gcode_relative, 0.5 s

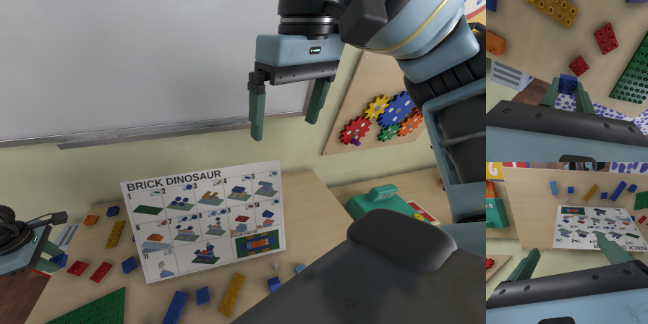R 369 -227 432, 0 0 -100, 0 100 0, 110. L 574 345 58, 0 0 -100, -100 3 0, 30. Base. Camera 179 -40 563, 67 -36 -65, -47 -88 0

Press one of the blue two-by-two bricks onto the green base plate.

T2 G91 G1 X-108.7 Y-17.0 Z-6.5 A-0.2 B0.2 C-1.0 S0.2
